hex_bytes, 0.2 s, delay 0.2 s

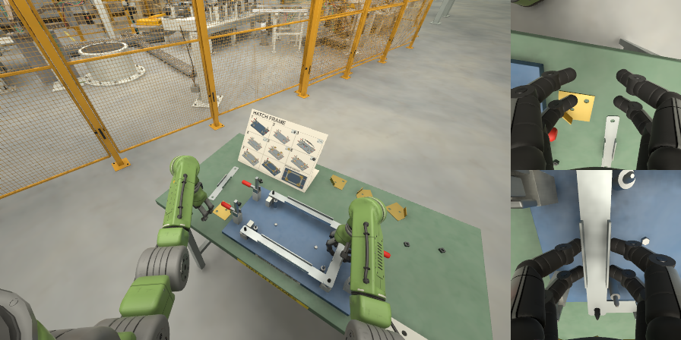R 305 732 324, 0 100 0, -84 0 55, 26, tips 19 -21 146, 18 21 146, -18 21 146, -18 -21 146. L -229 723 485, 0 100 -1, -90 0 43, 45, tips 18 31 146, 18 -30 146, -18 -31 146, -18 31 146. Base. Camera 1673, 0 70 71, 100 0 0

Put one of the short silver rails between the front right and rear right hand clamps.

7FB7FD802800800800E8E800800800800800800800800800800800800800800800800800800A3D800800800800800800800800800800800800800800800
